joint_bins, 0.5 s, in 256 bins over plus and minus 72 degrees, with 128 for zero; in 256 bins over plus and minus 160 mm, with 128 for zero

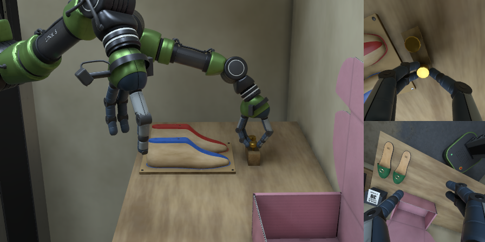R joints 7 9 114 -18 -86 -156, 543 -310 347, 0 0 -100, -81 58 0, 85, tips 0 -52 146, 12 51 147, -12 51 146. L joints 25 12 61 27 -39 138, 547 399 67, 0 0 -100, 100 -2 0, 17, tips 0 17 144, 12 -17 146, -12 -18 146. Torso joints 842. Base. Camera 984 -1016 669, -41 85 -34, 90 43 -2

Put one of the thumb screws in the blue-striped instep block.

128 128 128 128 128 128 172 128 128 128 128 128 128 128 128 128 123 117 165 119 103 141 5 128 128 128 128 128 128 128 128 128 128 128 128 128
